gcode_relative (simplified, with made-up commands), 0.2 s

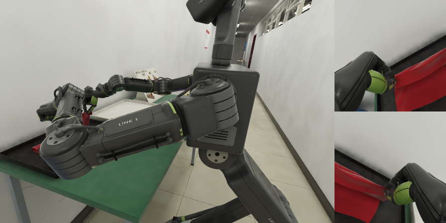R 628 -131 918, 31 12 -94, 95 -13 30, 0, tips 16 39 123, 16 54 124, 7 45 63, -10 43 56, -22 42 51. L 646 51 918, 26 -19 -95, -95 13 -29, 0, tips 16 -39 123, 17 -54 124, 7 -45 63, -10 -43 56, -22 -42 51. Base. Camera 71 618 1235, 18 -93 -33, -98 -21 6

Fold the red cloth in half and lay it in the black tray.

T1 G91 G1 X21.6 Y-1.4 Z19.0 A-0.7 B-3.0 C0.1 S0.0
T2 G91 G1 X20.9 Y-1.6 Z18.9 A-0.7 B-3.0 C0.0 S0.0
